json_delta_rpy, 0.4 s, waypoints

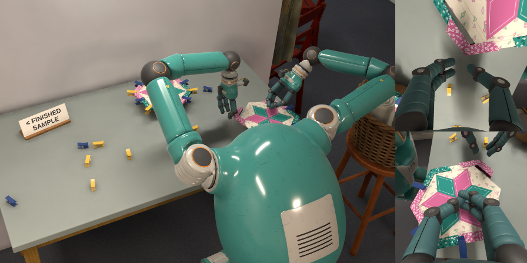R 365 -229 909, -6 68 -73, 100 4 -5, 0, tips 0 -1 143, 12 3 145, -12 3 145. L 423 -73 884, -1 -5 -100, -100 3 1, 21, tips 0 20 146, 12 -19 146, -12 -18 147. Base. Camera -889 784 2182, 65 -36 -67, -45 -89 5

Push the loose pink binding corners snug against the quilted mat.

{"right": {"position": {"x": -17.0, "y": 21.2, "z": -4.9}, "rotation": {"roll": 11.3, "pitch": 5.1, "yaw": -3.2}, "thumb": {"thumb_x": 0.0, "thumb_y": -2.1, "thumb_z": 1.0}, "index": {"index_x": 0.0, "index_y": 1.2, "index_z": 1.2}, "middle": {"middle_x": 0.0, "middle_y": 1.2, "middle_z": 1.2}}, "left": {"position": {"x": -1.2, "y": -7.4, "z": -11.9}, "rotation": {"roll": 2.3, "pitch": -0.4, "yaw": 0.1}, "grip": 0.16, "thumb": {"thumb_x": 0.0, "thumb_y": -0.3, "thumb_z": 0.2}, "index": {"index_x": 0.0, "index_y": -0.1, "index_z": -0.1}, "middle": {"middle_x": 0.0, "middle_y": -0.1, "middle_z": 0.0}}}
